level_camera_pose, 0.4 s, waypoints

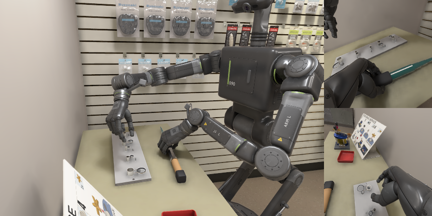R -122 336 687, 33 93 -15, -40 0 -91, 22, tips 15 21 124, 15 72 125, 6 44 75, -10 40 66, -22 40 60. L 37 462 839, -6 92 38, 99 0 17, 31, tips 15 -20 125, 21 -66 126, 4 -66 126, -12 -66 122, -28 -71 110. Base. Camera 1285, 1 31 95, 100 -2 0
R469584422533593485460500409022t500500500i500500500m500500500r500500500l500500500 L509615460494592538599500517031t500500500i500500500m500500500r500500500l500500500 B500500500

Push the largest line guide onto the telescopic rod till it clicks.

R469584422533593485460500409021i499500500r500500501 L509615460494592538599500517014t501478495i500512497m500504498r500501499l500509500
